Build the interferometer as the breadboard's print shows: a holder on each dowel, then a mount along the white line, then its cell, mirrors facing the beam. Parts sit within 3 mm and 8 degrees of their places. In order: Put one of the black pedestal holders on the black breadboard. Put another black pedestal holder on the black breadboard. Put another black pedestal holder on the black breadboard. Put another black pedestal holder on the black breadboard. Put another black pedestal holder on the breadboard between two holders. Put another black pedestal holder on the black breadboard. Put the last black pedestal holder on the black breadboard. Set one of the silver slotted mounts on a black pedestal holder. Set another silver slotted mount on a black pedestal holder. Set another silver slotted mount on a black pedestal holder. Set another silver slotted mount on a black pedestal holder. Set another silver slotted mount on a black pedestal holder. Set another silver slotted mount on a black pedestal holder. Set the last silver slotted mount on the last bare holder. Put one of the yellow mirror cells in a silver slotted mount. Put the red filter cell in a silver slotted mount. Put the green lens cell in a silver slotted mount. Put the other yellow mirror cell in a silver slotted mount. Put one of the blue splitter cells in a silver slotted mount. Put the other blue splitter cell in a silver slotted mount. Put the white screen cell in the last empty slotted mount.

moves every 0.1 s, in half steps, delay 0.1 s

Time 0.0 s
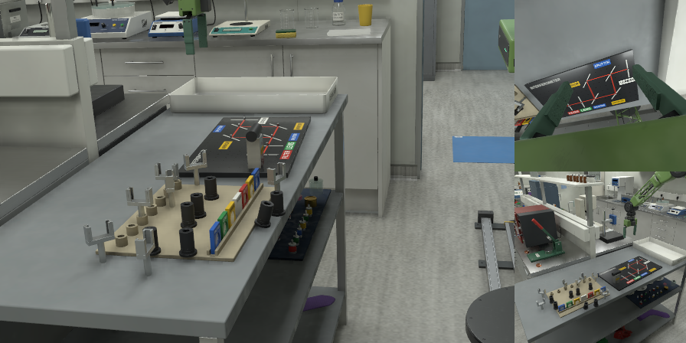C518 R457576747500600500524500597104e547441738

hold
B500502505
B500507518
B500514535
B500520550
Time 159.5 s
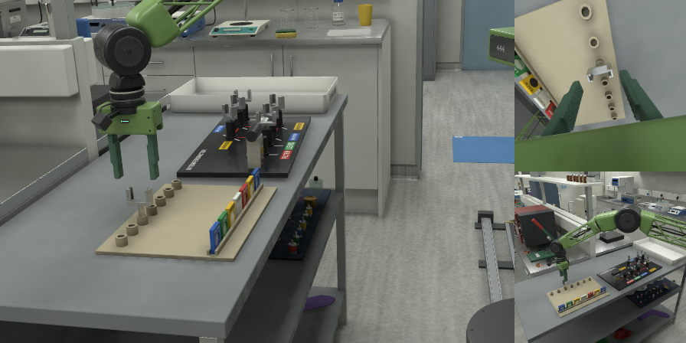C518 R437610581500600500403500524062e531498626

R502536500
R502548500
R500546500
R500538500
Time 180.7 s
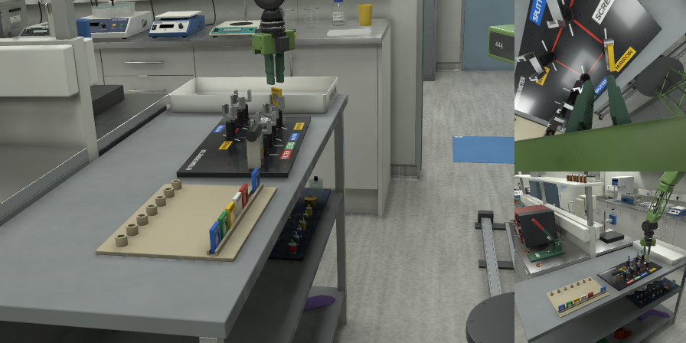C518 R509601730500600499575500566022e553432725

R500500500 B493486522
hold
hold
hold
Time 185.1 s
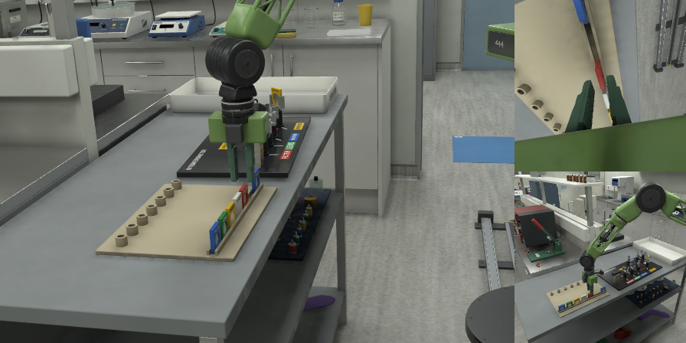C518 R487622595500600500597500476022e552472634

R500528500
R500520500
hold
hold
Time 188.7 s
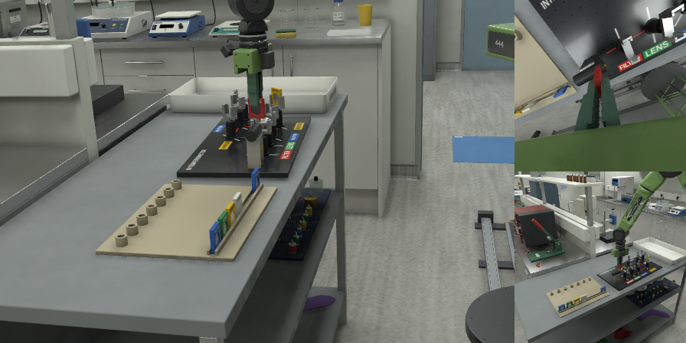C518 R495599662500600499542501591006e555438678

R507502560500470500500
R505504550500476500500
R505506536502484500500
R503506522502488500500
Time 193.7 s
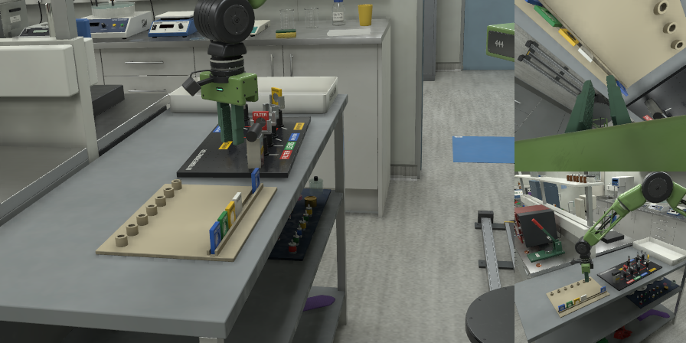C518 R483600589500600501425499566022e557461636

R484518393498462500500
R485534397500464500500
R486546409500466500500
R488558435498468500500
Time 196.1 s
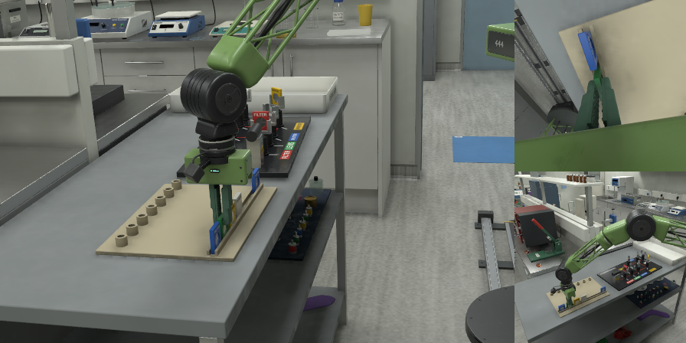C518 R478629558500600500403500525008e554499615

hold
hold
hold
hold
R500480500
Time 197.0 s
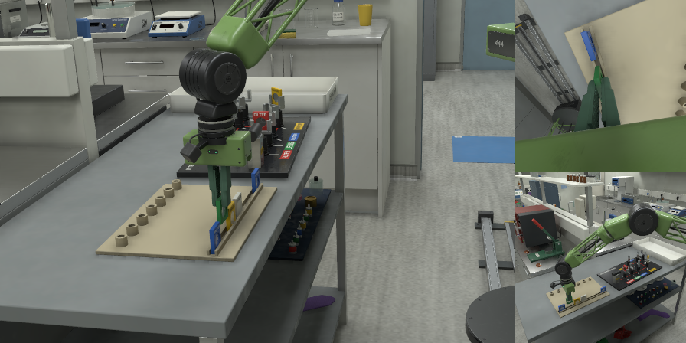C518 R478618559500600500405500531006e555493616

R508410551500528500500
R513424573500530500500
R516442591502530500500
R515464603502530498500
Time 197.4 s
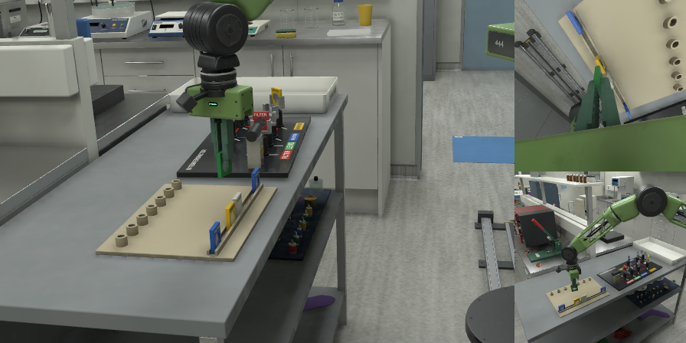C518 R480600572500600499414500551006e558473624

R516478607500532498500
R516492609500532500500
R519496610502530500500
R519500610502530500500
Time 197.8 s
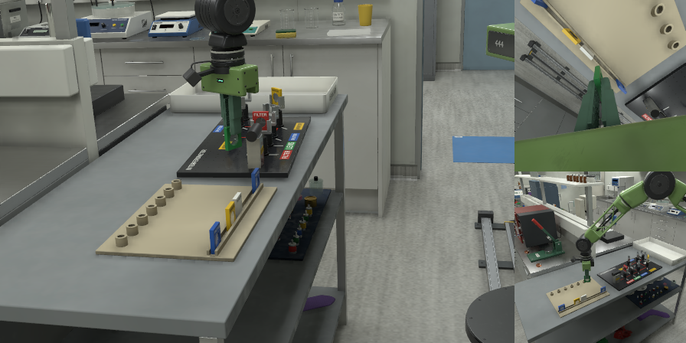C518 R484596595500600499429500570006e558457638

R517500611502530498500
R517500611500530498500
R517500611500530500500
R519498610502530500500
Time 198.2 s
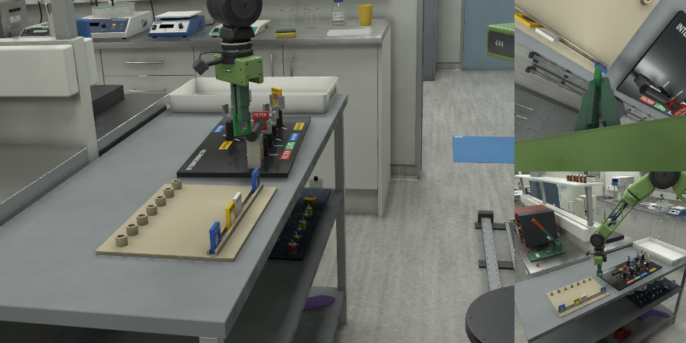C518 R488596620500600499447501585006e558448651

R518498608502530500500
R516500609500532500500
R517500611500532500500
R517500611500530500500
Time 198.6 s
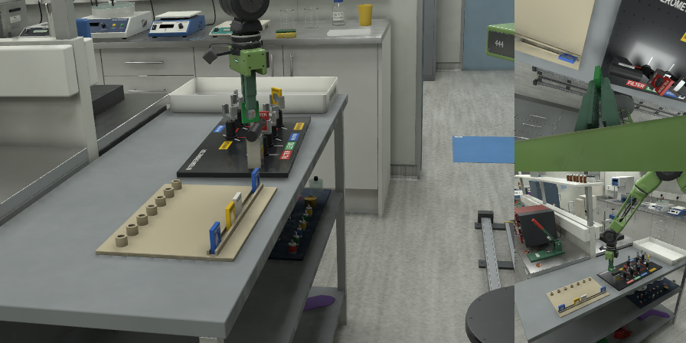C518 R492596641500600500465500594006e557441666

R519500610502530498500
R519500610502530498500
R516500609500530500500
R518502607500530500500
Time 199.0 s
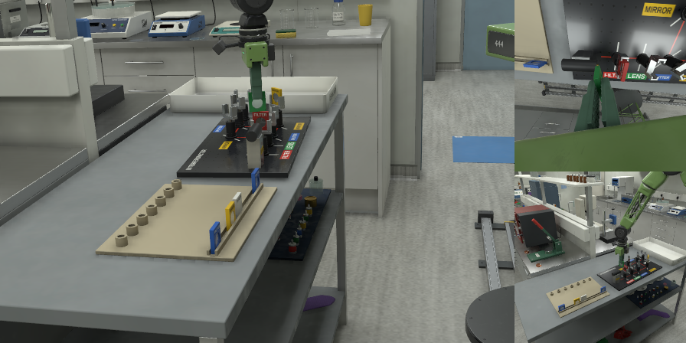C518 R496596668500600500491500600006e556436681

R516506605502528500500
R514510591502526500500
R511512573500522500500
R508516551500516500500
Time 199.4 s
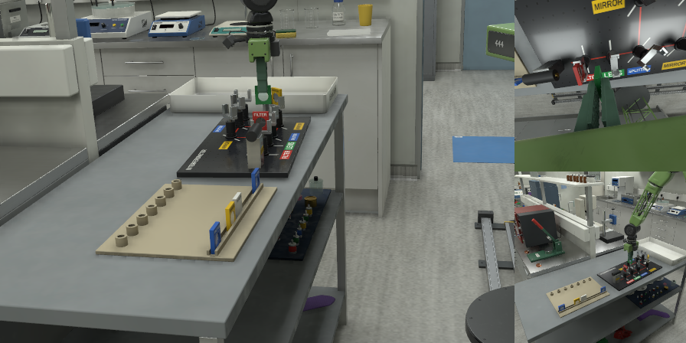C518 R500598689500600500512500599006e555433696

R505518532500510500500
R502512514
hold
hold
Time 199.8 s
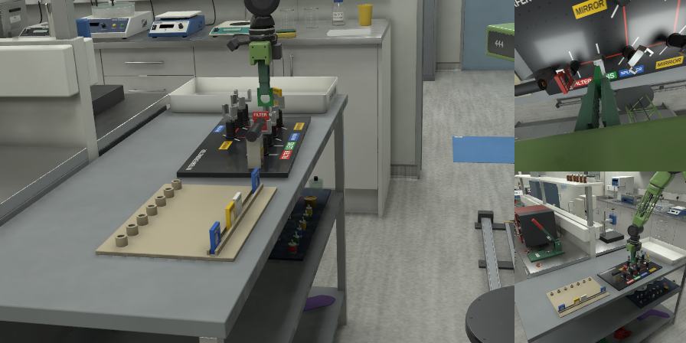C518 R501601695500600500518500598006e553434701

hold
R500510500500502500500
R500520500500502498500
R500520500
R500512500
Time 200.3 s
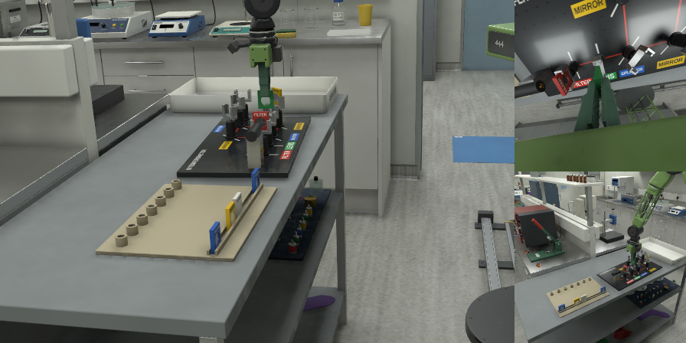C518 R501603695500600500519500598006e552436701

R500508500
R498512500
R500516500
R500518500
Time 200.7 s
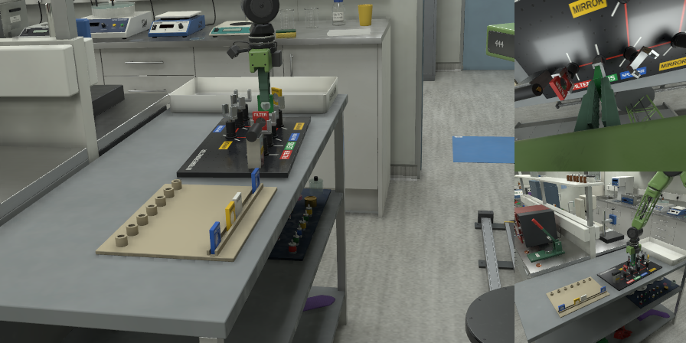C518 R501606695501600500519500598006e550438701

R500520500
R500518500
R500512500
R500508500
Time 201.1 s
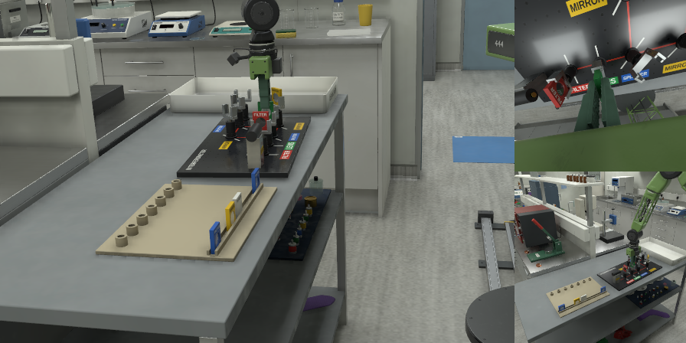C518 R501610695501600500519500598006e548441701

R500506500
hold
hold
R500500500500500500515
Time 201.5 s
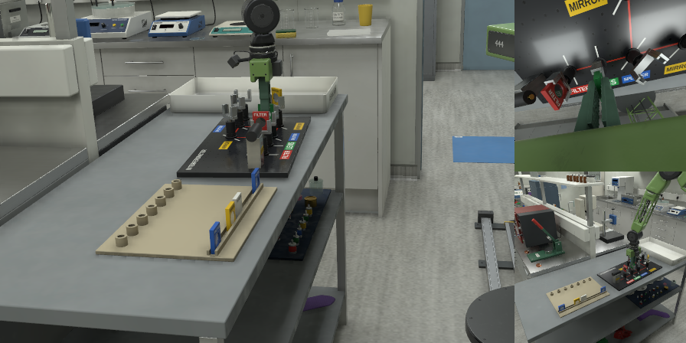C518 R501611695501600500519500598006e547442701

hold
hold
hold
hold
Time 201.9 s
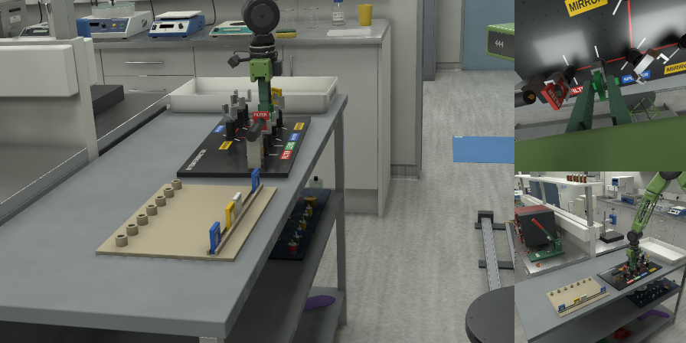C518 R501611695501600500519500598022e547442701

hold
R500480500
R499458496
R498446476500490500500
R493450451500478500500
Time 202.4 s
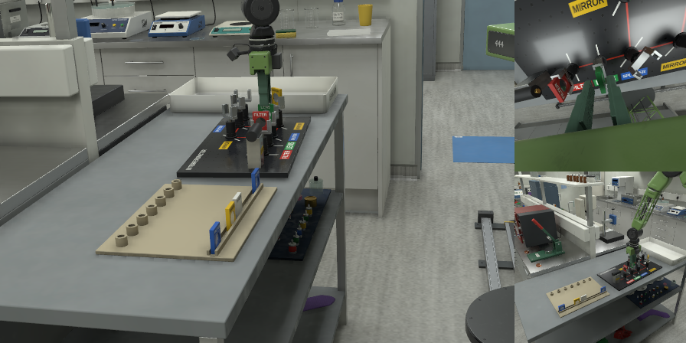C518 R501605694500600500518500598022e550439701

R486464421500470500500
R485476401500468500500
R484490391500466500500
R484498391500466500500
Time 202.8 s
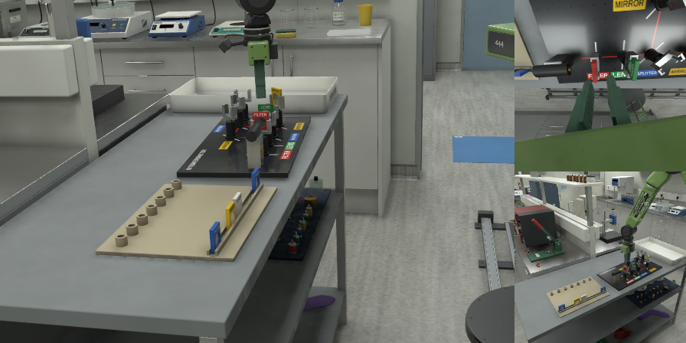C518 R498598676500600500495500600022e554435690

R484500391500466500500
R483498389498466500500
R483500389498466500500
R484502391500468500500
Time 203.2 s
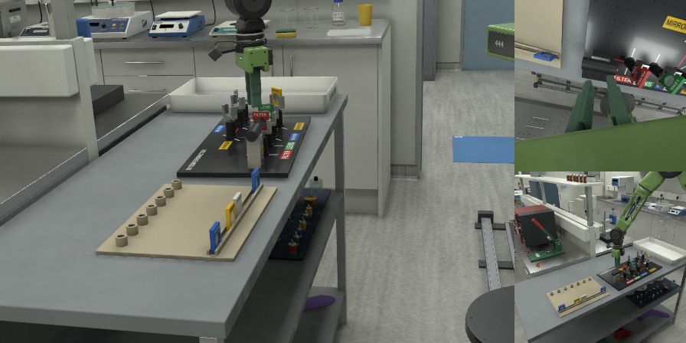C518 R494597652501600500469501595022e555438674

R484502391500468500500
R484500391498466502500
R484500391498466502500
R484500391500466500500
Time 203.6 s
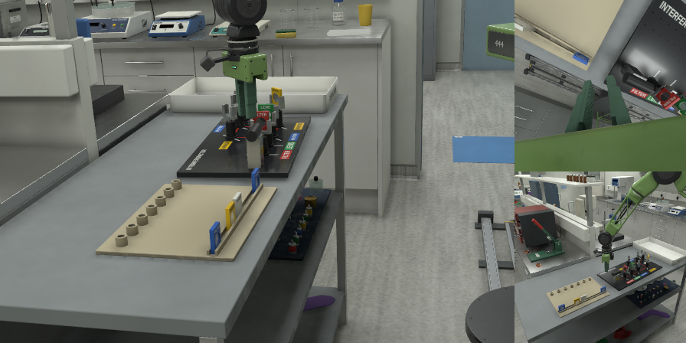C518 R490598628500600500446500584022e557444660

R484500391500466500500
R484500391498466500500
R484500391498466500500
R484504391500468500500
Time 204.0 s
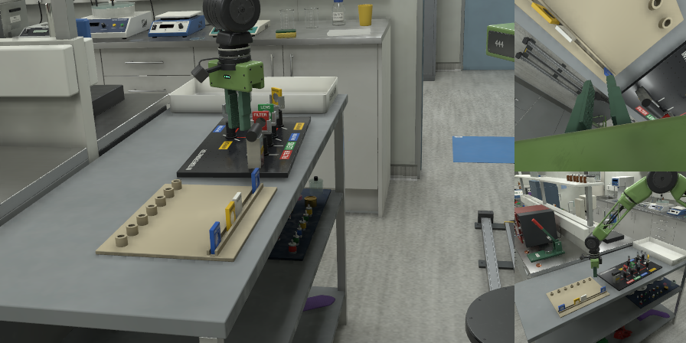C518 R487598607501600500429500570022e558452646

R484512391500468500500
R484522395498466500500
R486542405498466502500
R488560421498468502500
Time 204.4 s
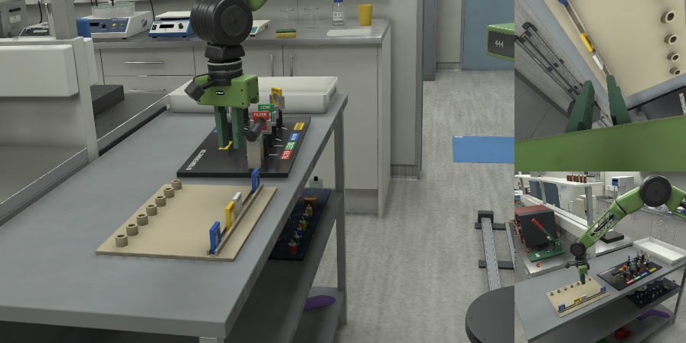C518 R483600584501600500413501550022e558464632

R492568445500472500500
R493566469500478500500
R498554486498484502500
R499540496498488502500
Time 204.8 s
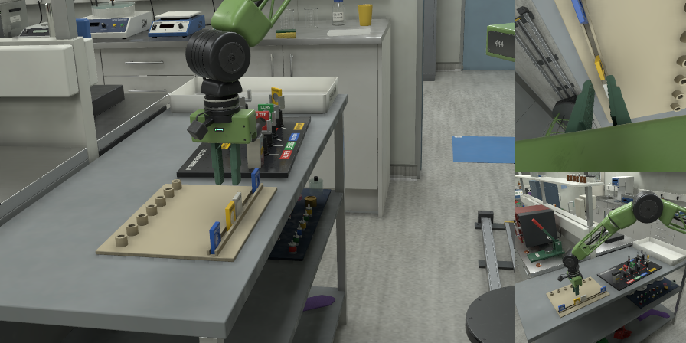C518 R481615570501600501404501529022e555480623

R500520500
R498506500500498500500
hold
hold
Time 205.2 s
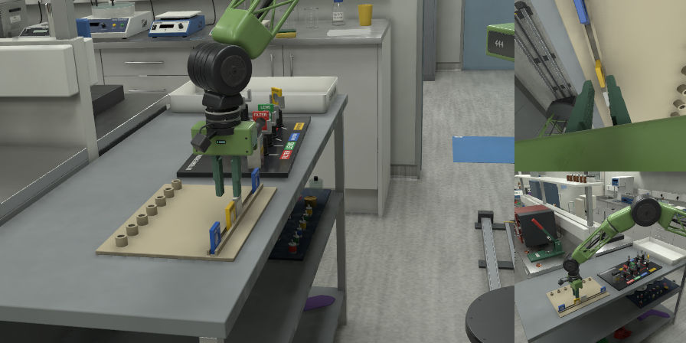C518 R481619570500600500403500524022e555484622

R500514500
R502528500500502500500
R500538500
R500536502
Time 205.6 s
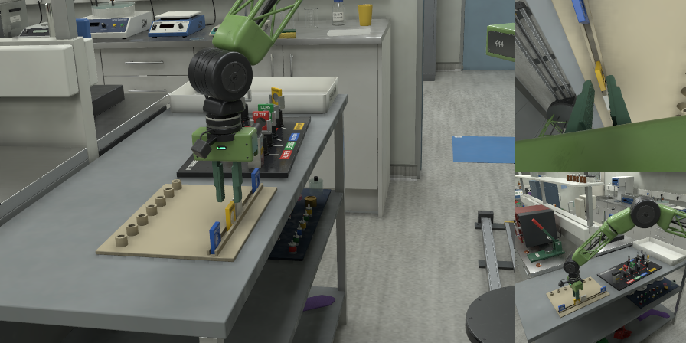C518 R481623570500600500403500525022e554486622

R500530502
R500520500
hold
R500502500
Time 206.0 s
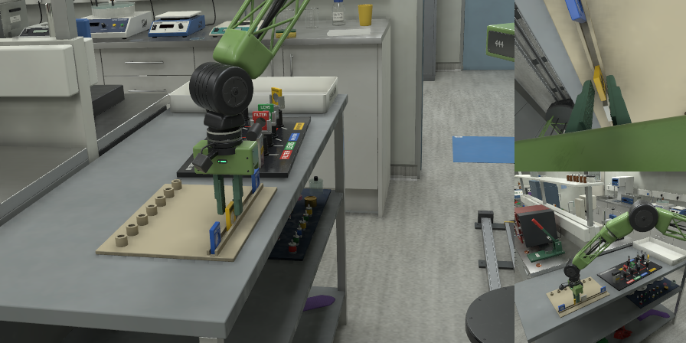C518 R481629570500600500403500525022e553490621

R500500500500500500478
hold
hold
hold
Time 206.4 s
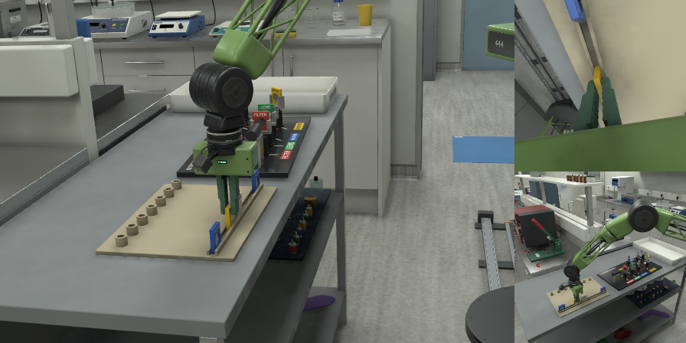C518 R481629570500600500403500525007e553490621

hold
hold
hold
hold
R500480500
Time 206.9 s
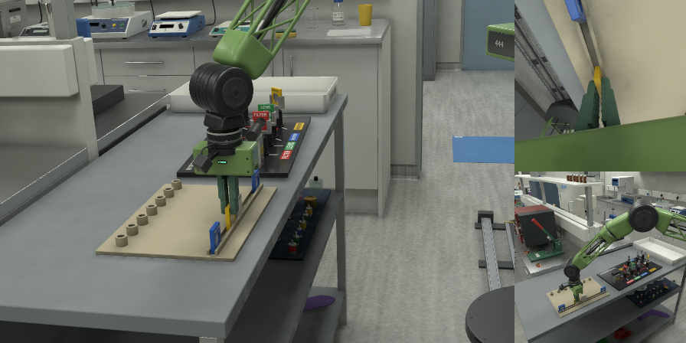C518 R481629570500600500403500525006e553490621

R500458502500498500500
R501436508500494500500
R500426516500490500500
R497420537500486500500
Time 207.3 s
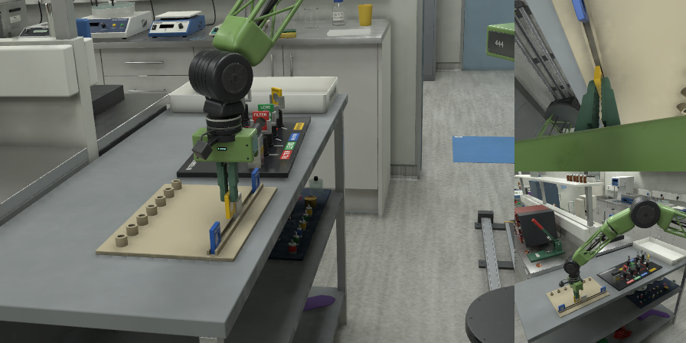C518 R481621571500600500403500523006e554484622

R499420559500484500500
R498432579500484498500
R496450592500484498500
R495468600500484500500
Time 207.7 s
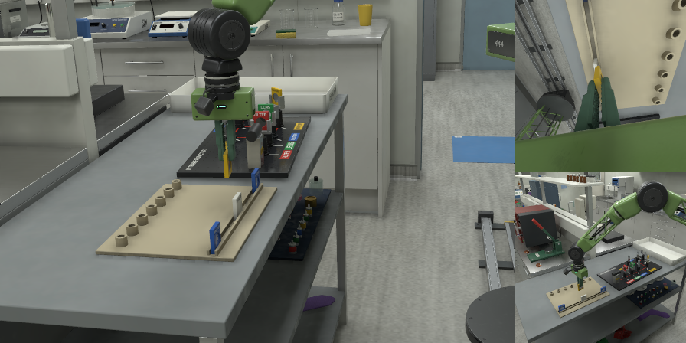C518 R481604583500600500401500512006e556468631

R498480606502484500500
R498488607502482500500
R494496608500482500500
R496500608500484500500
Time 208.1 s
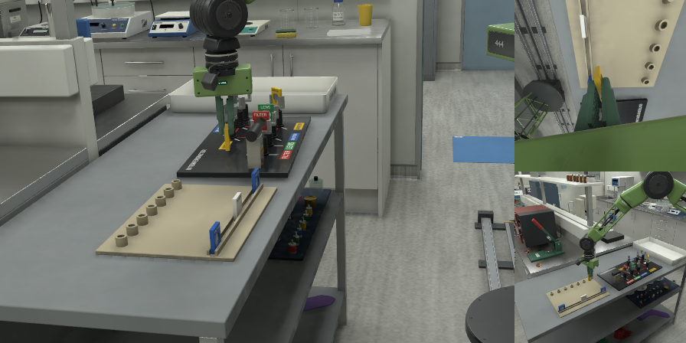C518 R480599603500600500400500501006e555457645

R496500608502484500500
R496498608502484500500
R496500608500484500500
R496500608500484500500
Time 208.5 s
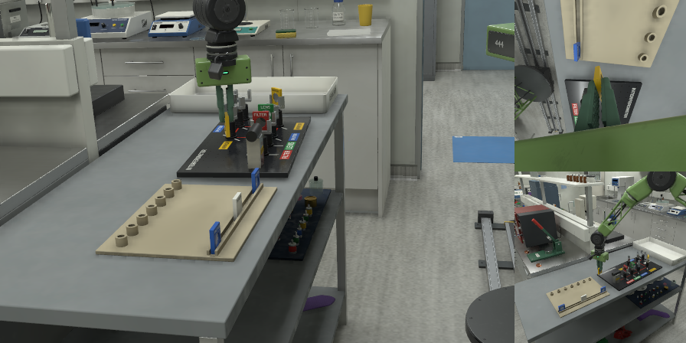C518 R479599629500600500401500486006e552451659

R496500608502484500500
R496500608502484500500
R498500607500484500500
R496500608500484500500
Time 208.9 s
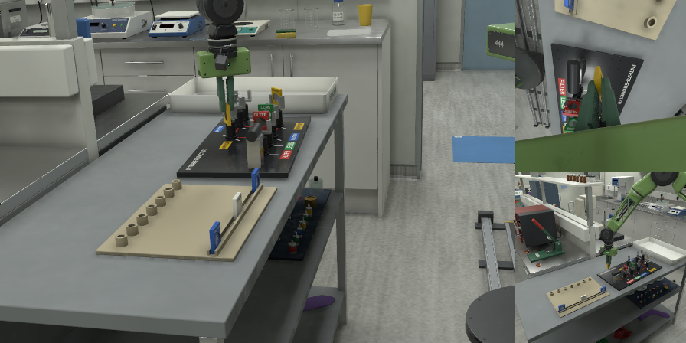C518 R479599653500600500403500474006e549447674

R496500608502484500500
R496500608502484500500
R498500607500484500500
R496498608500484500500
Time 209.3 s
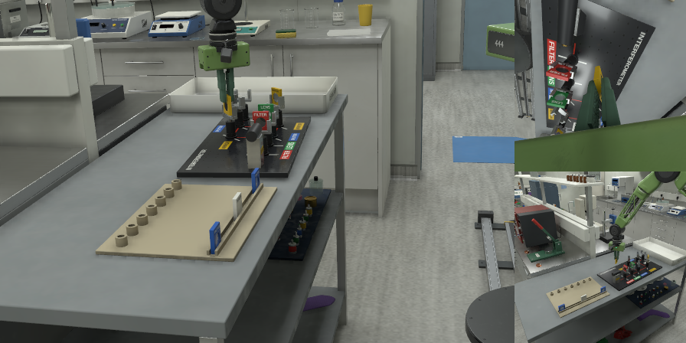C518 R478599677500600500407500463006e547444690

R496500606500484500500
R495502604500484500500
R497504602502486500500
R497504587502488500500
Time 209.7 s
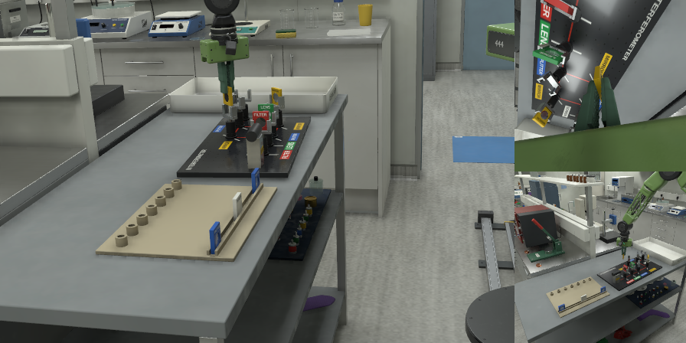C518 R477599700500600500413499451006e546443705

R497506571500490500500
R498506551500492500500
R499508536502494500500
R500504516
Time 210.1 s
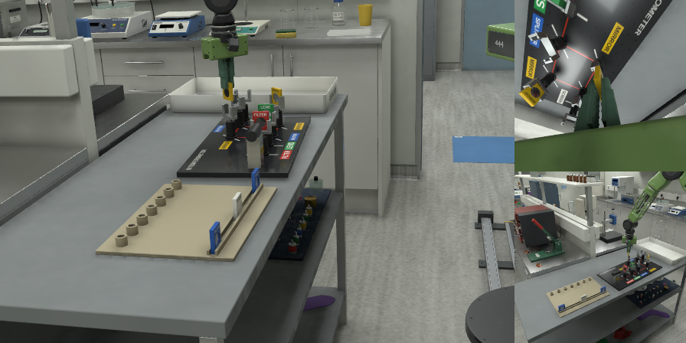C518 R477600716500600500417500445006e545444716

hold
R500500500
hold
hold
R500508500
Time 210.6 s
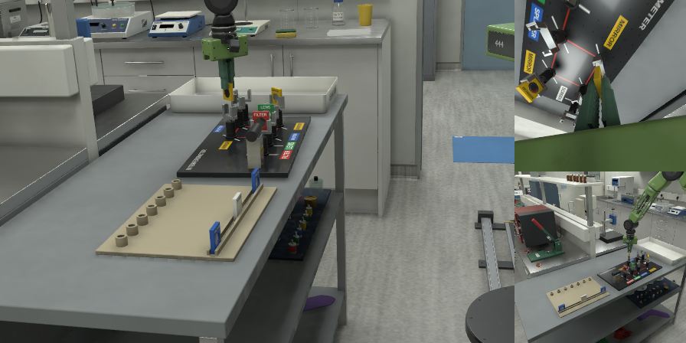C518 R477601719500600501418500443006e545444717

R500518500
R500518500
R500512500
R500510500
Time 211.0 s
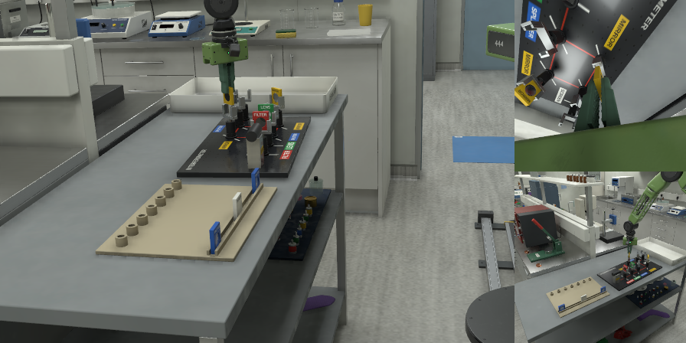C518 R477604719500600501417500444006e544446717

R500512500
R500516500
R500518500
R500520500
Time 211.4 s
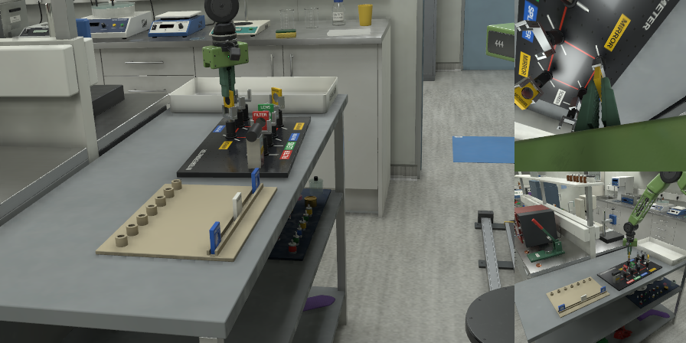C518 R477606719500600501417500444006e542448717

R500518500
R500512500
R500510500
hold
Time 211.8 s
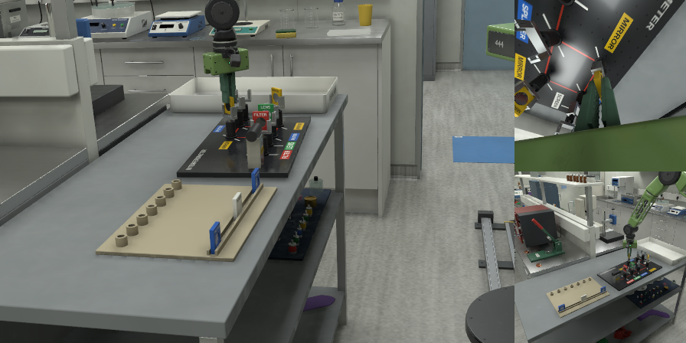C518 R477610719500600501417500444006e541451717

hold
hold
R500500500498502500515
hold
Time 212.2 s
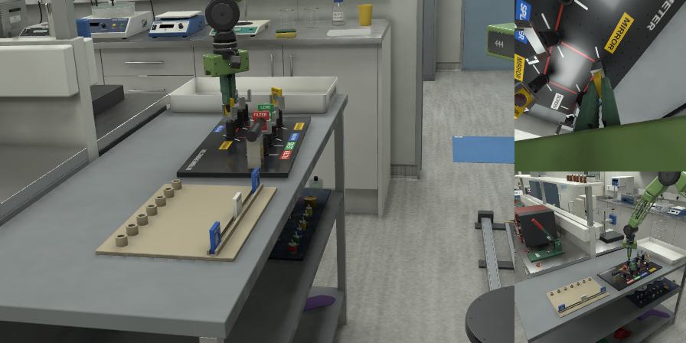C518 R477611719500600501417500444006e541451717

R500500502500500500500
R500500500
hold
hold
